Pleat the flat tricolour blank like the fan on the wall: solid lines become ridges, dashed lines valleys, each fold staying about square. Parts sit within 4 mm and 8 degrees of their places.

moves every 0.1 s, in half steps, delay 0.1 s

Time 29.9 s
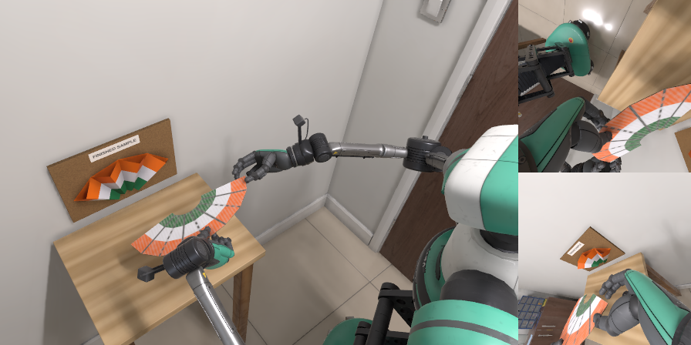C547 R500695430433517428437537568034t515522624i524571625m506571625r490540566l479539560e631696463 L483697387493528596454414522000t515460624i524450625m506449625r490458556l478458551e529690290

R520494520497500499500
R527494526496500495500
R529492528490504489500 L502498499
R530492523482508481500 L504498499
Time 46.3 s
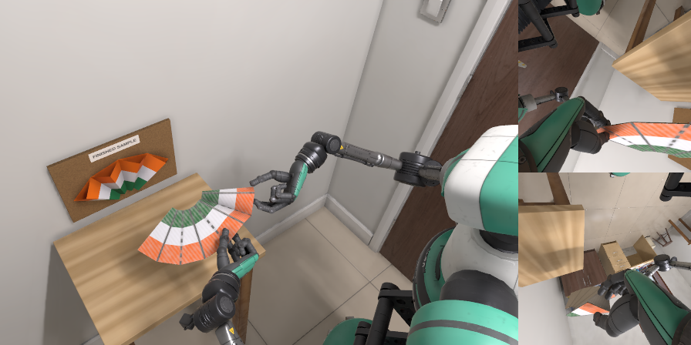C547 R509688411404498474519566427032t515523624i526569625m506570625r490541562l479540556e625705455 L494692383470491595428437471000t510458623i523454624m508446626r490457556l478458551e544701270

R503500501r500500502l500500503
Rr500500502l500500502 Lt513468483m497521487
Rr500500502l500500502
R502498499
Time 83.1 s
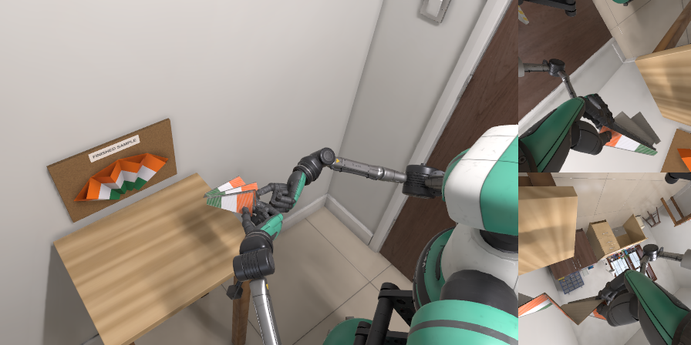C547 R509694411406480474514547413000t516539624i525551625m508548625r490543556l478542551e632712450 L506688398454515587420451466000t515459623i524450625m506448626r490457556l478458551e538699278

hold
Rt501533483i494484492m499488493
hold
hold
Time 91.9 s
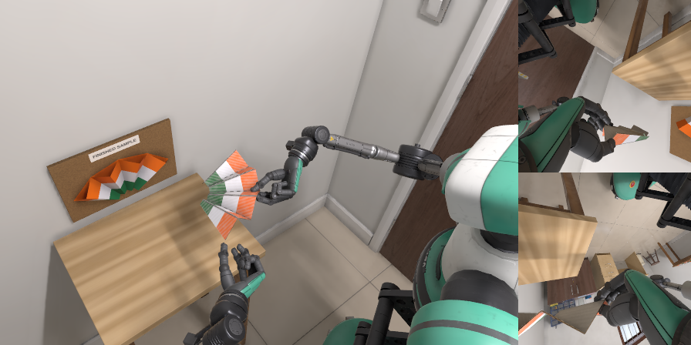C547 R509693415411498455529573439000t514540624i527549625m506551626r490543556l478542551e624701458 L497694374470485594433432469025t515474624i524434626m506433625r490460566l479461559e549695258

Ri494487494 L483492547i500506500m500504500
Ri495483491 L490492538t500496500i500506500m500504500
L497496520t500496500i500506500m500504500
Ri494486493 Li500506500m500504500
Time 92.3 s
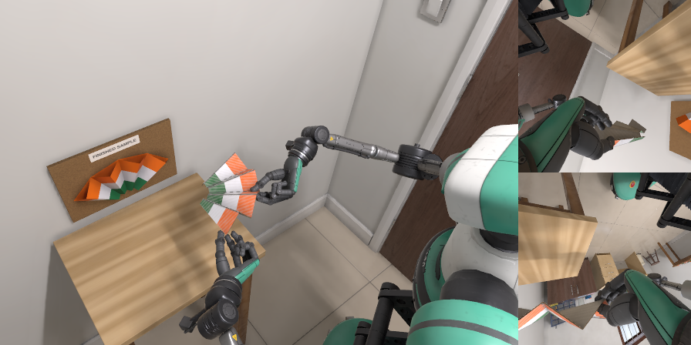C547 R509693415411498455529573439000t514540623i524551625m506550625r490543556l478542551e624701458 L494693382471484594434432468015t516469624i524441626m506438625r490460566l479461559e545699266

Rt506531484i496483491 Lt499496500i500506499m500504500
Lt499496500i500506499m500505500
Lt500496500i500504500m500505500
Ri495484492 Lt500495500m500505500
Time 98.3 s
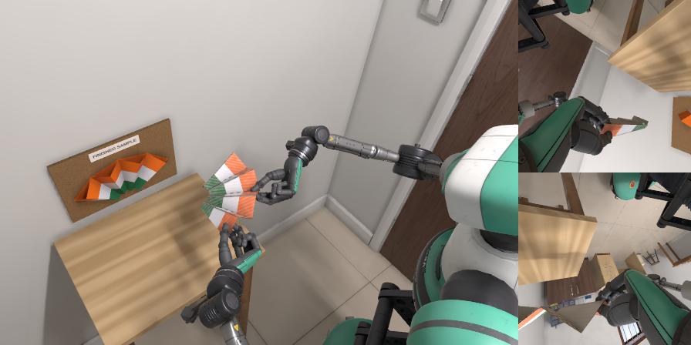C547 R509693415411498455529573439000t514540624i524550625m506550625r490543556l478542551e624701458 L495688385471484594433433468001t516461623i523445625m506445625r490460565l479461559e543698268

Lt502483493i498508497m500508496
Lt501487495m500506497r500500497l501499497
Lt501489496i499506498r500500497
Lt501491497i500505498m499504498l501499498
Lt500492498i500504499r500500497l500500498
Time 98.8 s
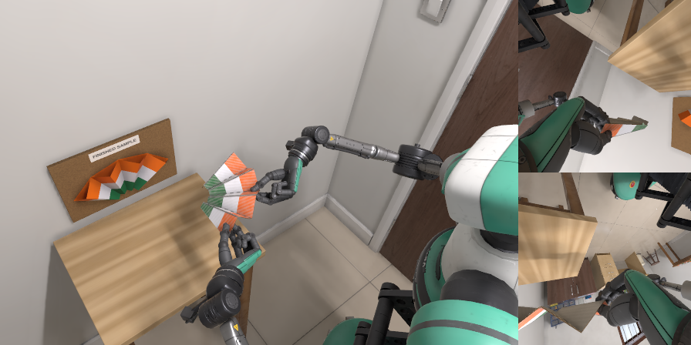C547 R509693415411498455529573439000t514540624i524550625m506550625r490543556l478542551e624701458 L495688385471484594433433468000t516459623i523446625m507447624r490460561l479460555e543698268

Lt500494498i499503499m499503499l500500498
Lt500495498i499502499m500502499r500499497l500500498
Lt500497499i499501499m500501499l500499498
Lt500499500m500501500
Li500501500m500501500
Lt500499500i500501500m500501500r500500501l500501501
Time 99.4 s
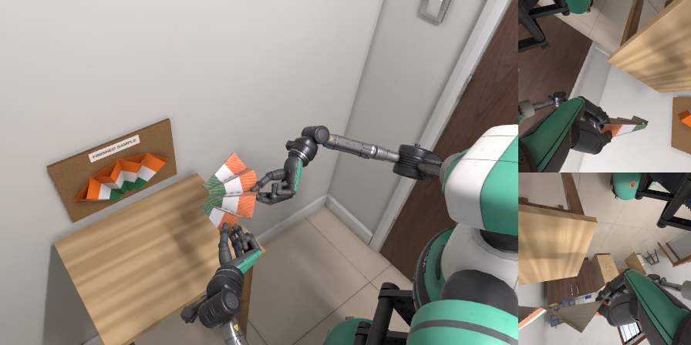C547 R509693415411498455529573439000t514540624i524550625m506550625r490543556l478542551e624701458 L495688385471484594433433468000t516460623i523446624m506446625r490459557l478459552e543698268

Lt500500499i500499500m500500499
Lt500501500m500498500
Rt502531484m498482489 Li500498500
Lt500501500i500499500m500499500
L501500497i500499500m500498500r500501501l501500501
L501502496497498499500t500502500i500498500r500500503l501501504
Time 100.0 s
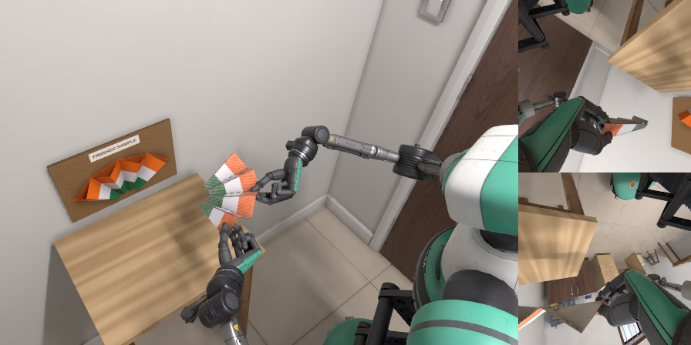C547 R509693415411498455529573439000t514540624i524550625m506550625r490543556l478542551e624701458 L495688385471484594433433468002t515461623i523444625m506444625r490459558l478460553e543698268

L499504492494498496500t500503501i501498501m500498501r500500504
L498504488491498493500r500500503l500500503
Rm498481488 L497504486490498491500t500502501r500500502l500500503
L498504490491498493500r500500502l500500502
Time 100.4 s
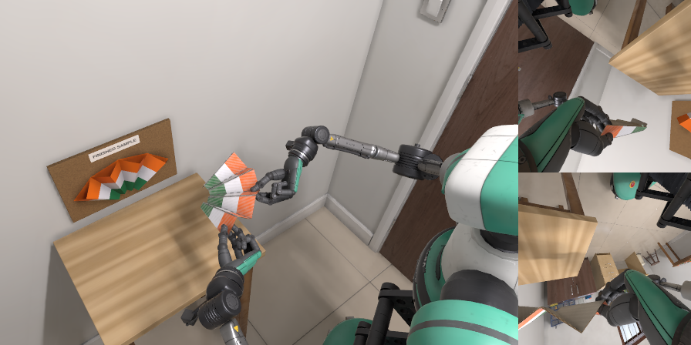C547 R509693415411498455529573439000t514540624i524550625m506550625r490543556l478542551e624701458 L495689383470488595432433470007t515464624i524442626m506442625r490460562l479461557e543697266

L500502494r500500502l500500502
Lr500500502
Lr500500502
hold
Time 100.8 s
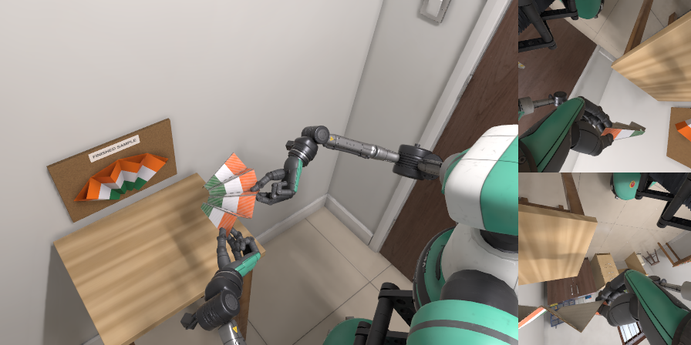C547 R509693415411498455529573439000t514540624i524550625m506550625r490543556l478542551e624701458 L494690382469493595430434472008t515465624i524442626m506442625r490460565l478461559e542695265

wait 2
L500502500497502499500t500495500i500505500m500505500
L498504501495502498500i500506500
Lt500495500i500506500m500505500
Lt500496500
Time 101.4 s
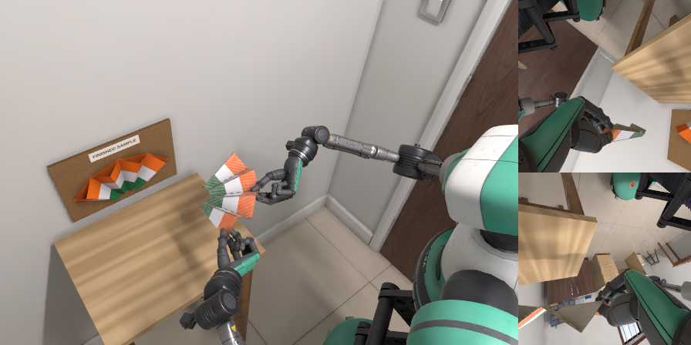C547 R509693415411498455529573439000t514540624i524550625m506550625r490543556l478542551e624701458 L494690382470495595429435474000t515461625i524446626m506446626r490460566l478461559e542695266

Lt501487495i498507497m500506497r500500499l501500499
Lt503474488i496513494m499512493r500500497l501500497
Rt503532484 Lt505466480i495517491m498516489
Lt505467481r500500497l501500497
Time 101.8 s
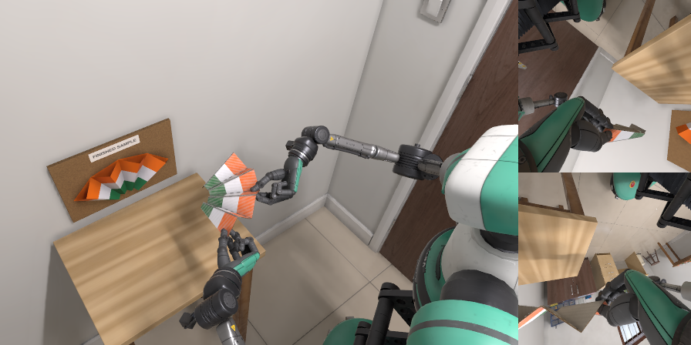C547 R509693415411498455529573439000t514540624i524550625m506550625r490543556l478542551e624701458 L494690382469495595429435474000t515459624i523448626m506447625r491460564l479461558e541695266

Lt505467481i495518491m498517490r500500497l500500498
Lt504467482i494517492m497516491l500500498
Lr499500497l500500498
hold
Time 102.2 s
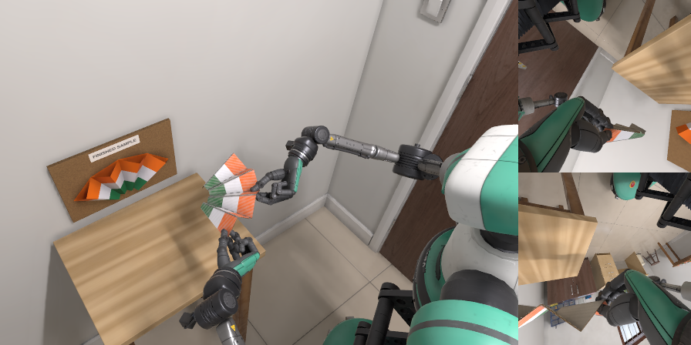C547 R509693415411498455529573439000t514540624i524550625m506550625r490543556l478542551e624701458 L494690382470495595429435474000t515458624i523448625m507448625r491460561l479461555e541695266

Li497518491r500499497l500499498
hold
R501496496493504498500 L508494504500496494500
R501490485482512496500 L518486515498488484500r500499499l500499499
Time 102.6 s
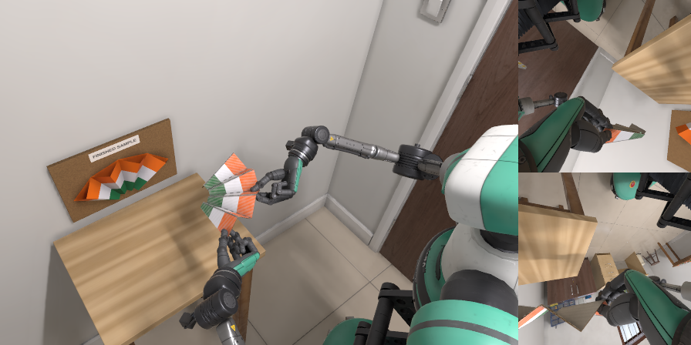C547 R509693415411498455529573438000t514540624i524550625m506550625r490543556l478542551e624701458 L494690382469495595429435474000t515458624i523448625m506448625r490459558l479460553e541695266

R501488478473516495500 L527478526496482476500
R500492483471514498500 L531474533491482476500
R501502491474506503500 L533478537487486477500r499499499l500499499
R501510496477502506500 L533486543487490477500
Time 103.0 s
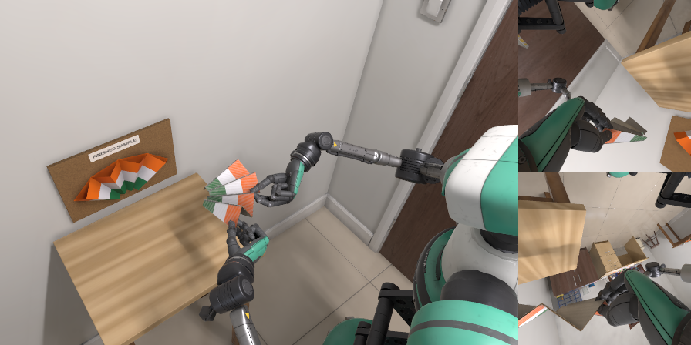C547 R509691412407493465524561424000t514540624i524550625m506550625r490543556l478542551e626703457 L499686387459505591423445468000t515458623i523448625m506448625r490458557l478459552e540693266

R501516496477498508500 L532494548490494478500
R501514496479498508500 L532504548494496483500
R502512495485500505500 L524508538496498489500i496517492m498518489r500499499
R502506495492500503500
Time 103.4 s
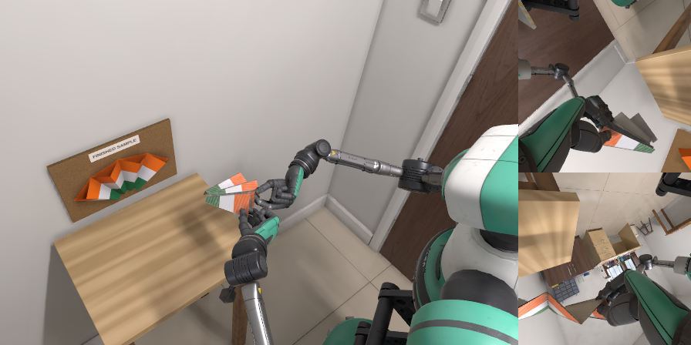C547 R509693411408483466522550416000t515540624i524551625m506549625r490543556l478542551e629709452 L505687396457516589418453468000t514458623i523449625m507446626r490458556l478458551e535691273

Ri495485493m499484488
L502500499i495514493m497520487
hold
hold
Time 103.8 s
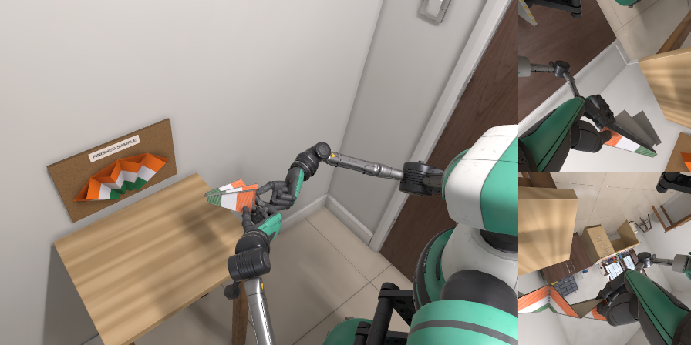C547 R510694411408481466521548415000t515540624i524551626m506549625r490543556l478542551e630710451 L506687397457517588417454468000t514458623i522449625m507446626r490457556l478458551e535692275

Lt508468483i498516492m497521487
hold
R499500498 L500498500
Li495513494
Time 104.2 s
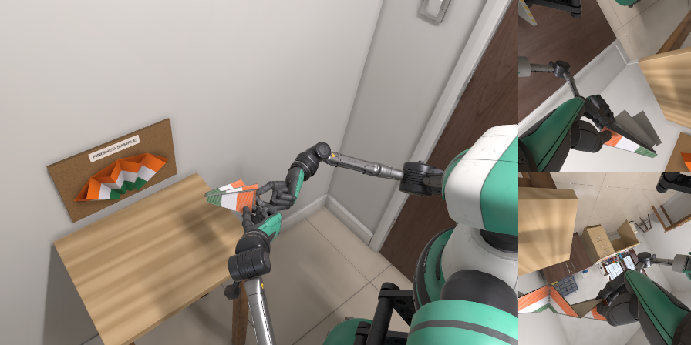C547 R510694411408482466521548415000t515540624i524551626m505549625r490543556l478542551e630710451 L506687397457517588417454468000t514458623i526450625m507446626r490457556l478458551e535692275

Rm499484490
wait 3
Lt508468483m497522486
hold
hold
Lt509467482m497522485
hold
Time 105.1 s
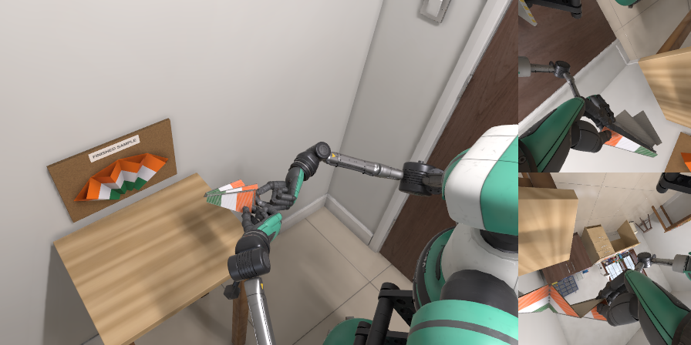C547 R510694411408482466521548415000t515540624i524552626m506549625r490543556l478542551e629710451 L506687397457517588417454468000t514458623i527451625m507446626r490457556l478458551e535692275

hold
hold
Lt510467482i492514493
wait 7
Lt511467482i492515492m498523484
hold
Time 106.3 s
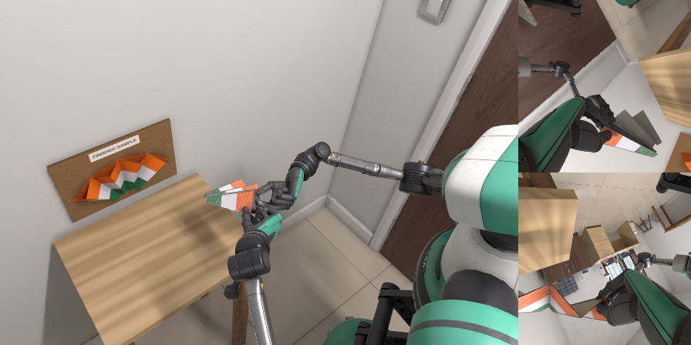C547 R510694411408482466521548415000t515540624i524552626m506549625r490543556l478542551e629710451 L506687397457517588417454468000t515458623i527451625m507446626r490457556l478458551e535692275

Rt501532484i495484492m499485490
hold
hold
Ri494485493
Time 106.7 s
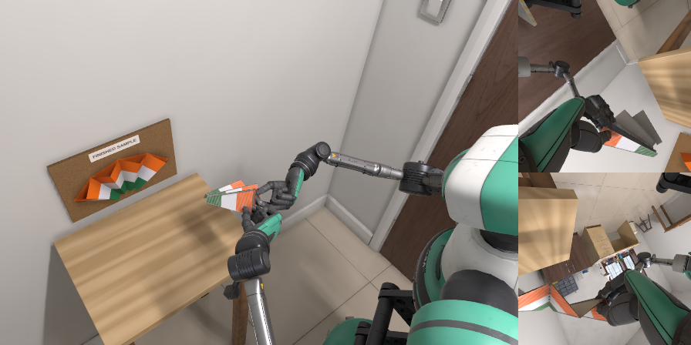C547 R510694411408481466521548415000t516539624i526551625m506548625r490543556l478542551e629710451 L506687397457517588417454468000t514458623i522449625m506446626r490457556l478458551e535692274

hold
Rt499532483i493487494m499486491
hold
Ri493485493
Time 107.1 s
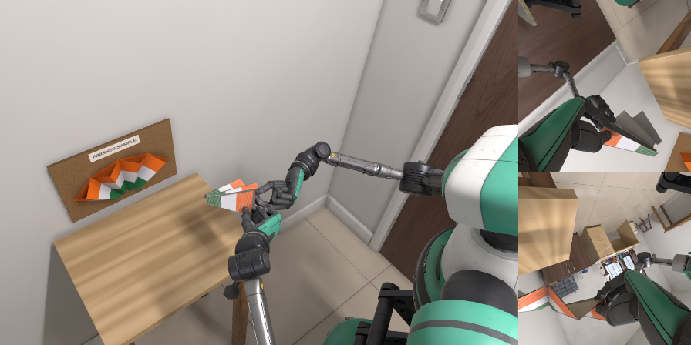C547 R510693411408481466521548415000t516539624i526551625m506548625r490543556l478542551e629710451 L506687397457517588417454468000t514458623i522449625m506446626r490457556l478458551e535692274

Rt500531484i495481491
Ri497478489
hold
Rt497530484i495482491
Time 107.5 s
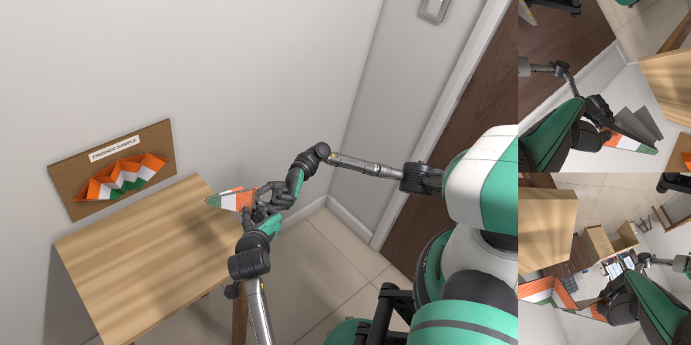C547 R510694411408482466521548415000t517540624i524552626m506548625r490543556l478542551e629710451 L506687397457517588417454468000t514458623i522449625m506446626r490457556l478458551e535692275

Lt512468483i497516492
hold
hold
hold
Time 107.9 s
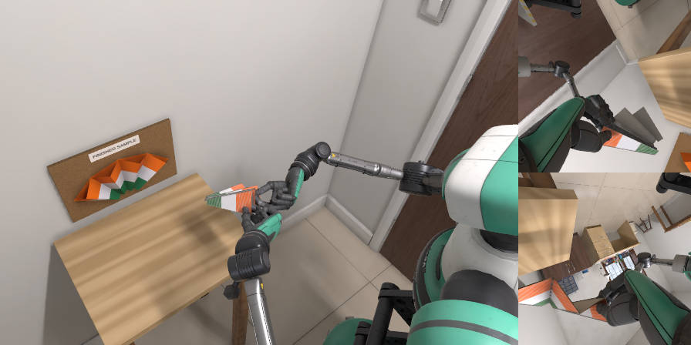C547 R510694411408482466521548415000t517540624i523552626m506548625r490543556l478542551e629710451 L506687397457517588417454468000t515458623i525449625m506446626r490457556l478458551e535692275

hold
Lm498523483
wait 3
Rt496531484
hold
hold
L499500498503500501500
R499496498499504498500 L495498487509496501500
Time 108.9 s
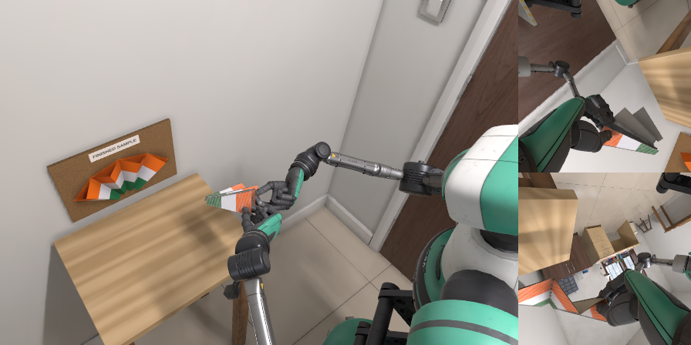C547 R510694411408482466521548415000t516540624i523552626m506548625r490543556l478542551e629710451 L506687397457517588417454468000t516458624i525449625m507446626r490457556l478458551e535692275

R499492496497506499500 L489496474516494503500m497524482e523516470
R499488496499506498500 L484498468518494508500
R498490501505504496500 L481502466515496512500
R499490509516498498500 L478500470505502515500i494518491m498522484
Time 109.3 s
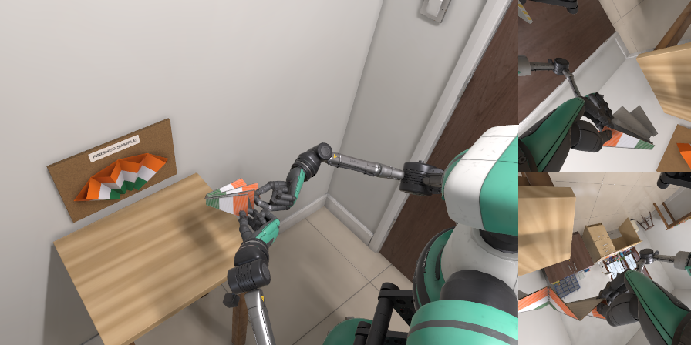C547 R509693410407482469519547414000t516540624i523551625m506549625r490543556l478542551e630710451 L504686393453509588419455461000t516458624i525448625m506447625r490457556l478458551e538694270

R500496517525490499500 L478500470496510518500
R499498520530486500500t496530484i496484492 L477500472493512522500
R498498518530486502500 L478500474494512524500t509468483i497519491m499519487
R498496513528488501500 L479504478493510522500t502470484i498520491m499516489
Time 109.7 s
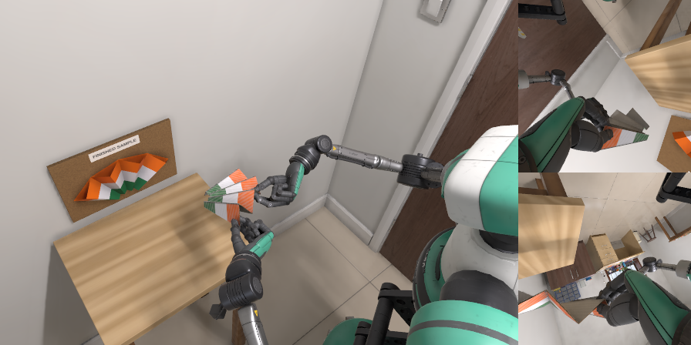C547 R509692413408488463524559423000t516540624i523551625m506549625r490543556l478542551e627706455 L499686387456502590424446464000t522457624i521447626m505452622r490457556l478458551e540693266

R500496511523490500500i496483491 L486502484496510518500t494473485i497521490m500506496
R500498506515494501500 L490502491498506511500t491473486m500503499
Ri496484492 Lt490473485m500502499
R500500500t496532484i496489495 Lt488473486
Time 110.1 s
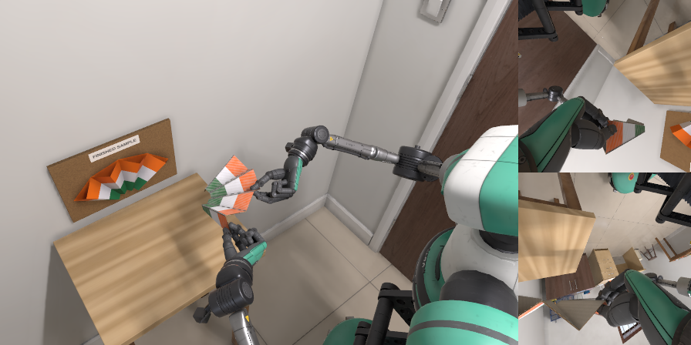C547 R509692415411494455528571435000t515539624i525549624m506549625r490543556l478542551e624702458 L496687384461500592430435470000t529454622i523447626m505460618r490457556l478458551e540692265

hold
Lt486473485m500501499
hold
Rt497532483i495490496 Lt484472485m500501500
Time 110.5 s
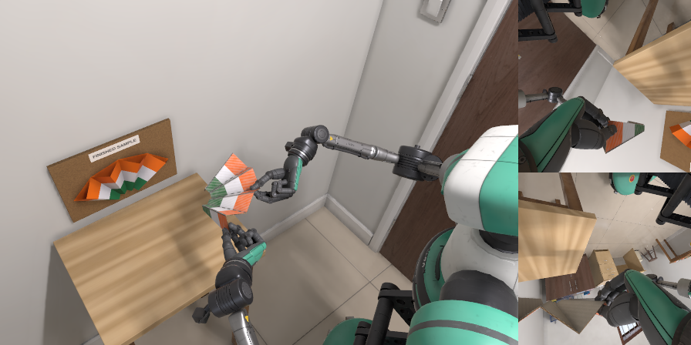C547 R509692415411494455528571435000t514539624i526549625m506549625r490543556l478542551e624701458 L496687384461500592430435471000t529455623i524447626m505459618r490457556l478458551e540692265

Lt483472484i495520490m500501500
Lt494484493i498511495
Rt498532484i495488494 L502498499t499498499i500501499m500500499
Lt500501500i500499500
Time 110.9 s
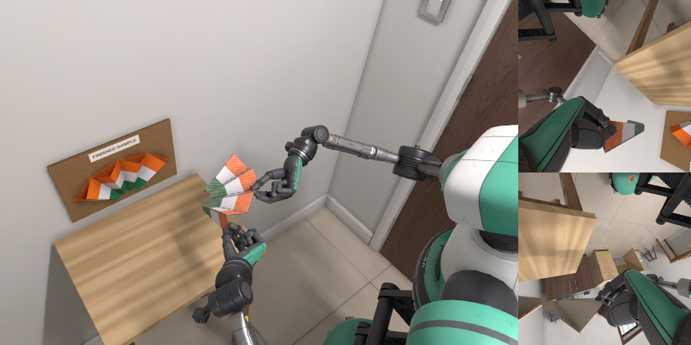C547 R509692415411494455528571435000t514539624i525550625m506549625r490543556l478542551e624701458 L496687384461500592430435471000t528455623i524447626m505459619r490457556l478458551e540692265

Lt499502500i499499500m500498500
Lt498502500i499498500m500498500
Lt498502500i500498500m500497501
Lt494509501i500491500m500487503r500501502l500501501
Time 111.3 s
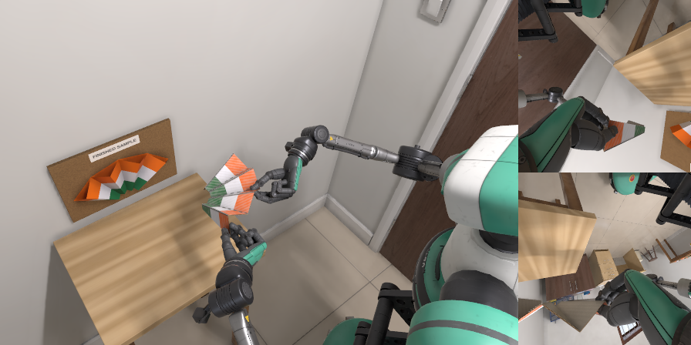C547 R509692415411494455528571435000t514539624i524550625m506549625r490543556l478542551e624701458 L496687384461500592430435471000t530458623i523444626m505457619r490457556l478458551e540692265

Lt490519502i500488500m500478505r500502506l501502505
Lt489518501i500487499m501477504r500501505l500501503
Ri495487494m498484490 Lt492511500m501485503r500501503l501501505
Lr500502504l501501504
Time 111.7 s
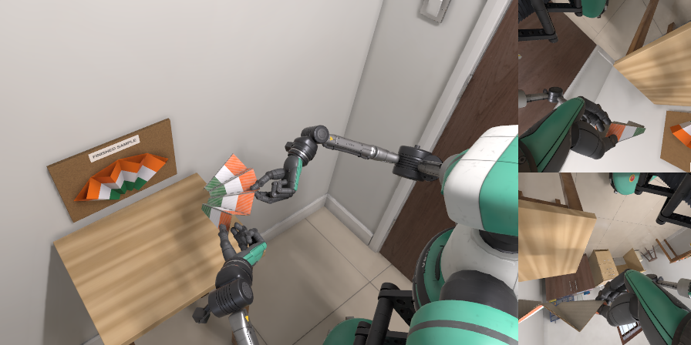C547 R509692415411494455528571435000t514539624i524550625m506550625r490543556l478542551e624701458 L496687384461500592430435471024t520473625i523433626m505436623r490459560l478460554e540692265

Ri496485493 Lt498501500
Rt500531484i498480490 Lr500501503l500501502
Ri497482491 Lt499500500r500500502l500500502
Ri496487494m498483489 L501500497t499500500l500500501
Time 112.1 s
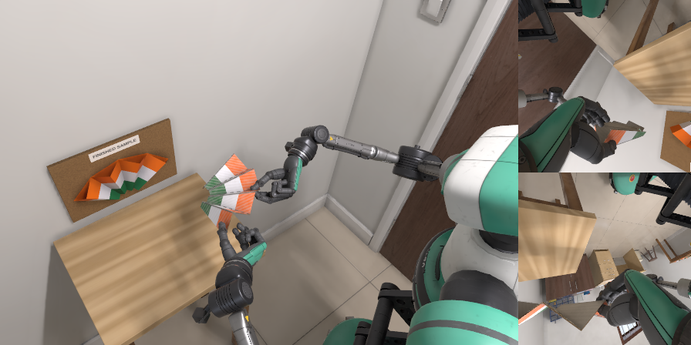C547 R509692415411494455528571435000t513540624i523549625m507550625r490543556l478542551e624701458 L496687384461500592430435471033t516477624i523429625m506430625r490461564l479461558e540692265

Lr500499501
L504498494m500499500
Ri498481490 L509496488
L515494477499500503500
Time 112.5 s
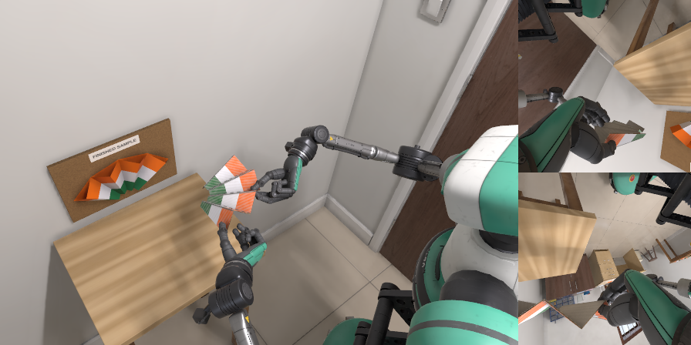C547 R509692415411494455528571435000t512540624i520551625m505550625r490543556l478542551e624702458 L497687383461500592430435471033t515478624i523429625m506430625r490460566l478461560e540692264

L523492468497502503500
Ri497485493 L526488467492504507500
R500498500502498499500 L526486471482506515500
R499494498508498499500t502531484i497487494 L522486477476508522500
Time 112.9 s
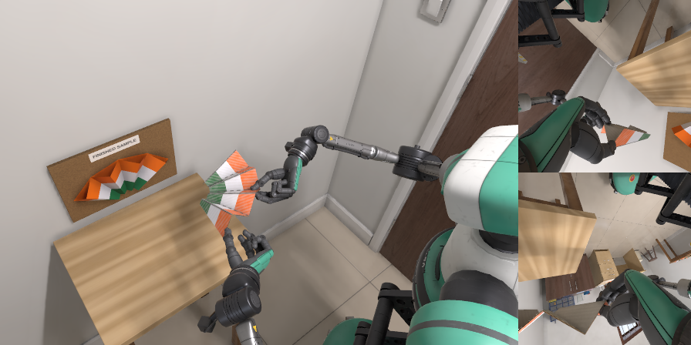C547 R509692415411494455528571435000t512540624i523549625m505550625r490543556l478542551e624702458 L501685378462501593431433473034t515478624i523429625m506429625r490460566l478461560e543689258

R497490497516496498500i496489495 L519492482476510528500
R496486495525494497500i495492496 L516502486479510531500
R494482494531492497500 L515512488484506531500
R495480491537492497500t503531484i496488494m499482488 L512518493490504531500
